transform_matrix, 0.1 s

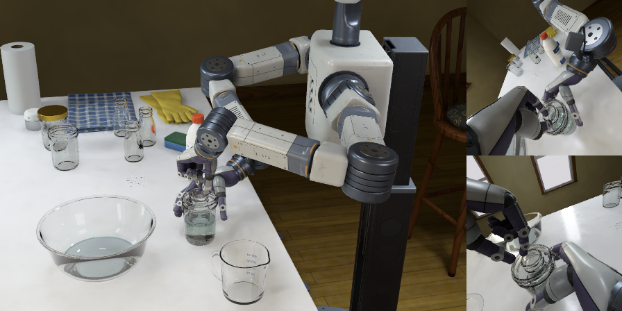R 424 315 70, 21 79 -57, 97 -26 0, 96, tips 15 -12 123, 21 106 124, 4 106 125, -13 107 122, -28 104 102. L 418 337 149, 0 0 -100, -47 88 0, 1, tips 15 -35 124, 16 -58 125, 6 -44 74, -10 -40 67, -22 -39 60. Base. Camera 378 1692 900, -2 -90 -44, -100 2 1
right matrix: 0.147 0.966 0.213 0.424 0.554 -0.259 0.791 0.315 0.819 0.002 -0.573 0.070; gripper: 0.096; thumb: 0.015 -0.012 0.123; index: 0.021 0.106 0.124; middle: 0.004 0.106 0.125; ring: -0.013 0.107 0.122; little: -0.028 0.104 0.102
left matrix: -0.885 -0.466 0.002 0.418 -0.466 0.885 -0.002 0.337 -0.001 -0.002 -1.000 0.149; gripper: 0.001; thumb: 0.015 -0.035 0.124; index: 0.016 -0.058 0.125; middle: 0.006 -0.044 0.074; ring: -0.010 -0.040 0.067; little: -0.022 -0.039 0.060
base: 0.000 0.000 0.000

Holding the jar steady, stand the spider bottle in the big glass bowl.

right matrix: 0.148 0.966 0.214 0.424 0.554 -0.260 0.791 0.314 0.819 0.002 -0.574 0.071
left matrix: -0.885 -0.466 0.003 0.417 -0.466 0.885 -0.002 0.337 -0.001 -0.003 -1.000 0.149; index: 0.015 -0.058 0.125; little: -0.021 -0.039 0.060
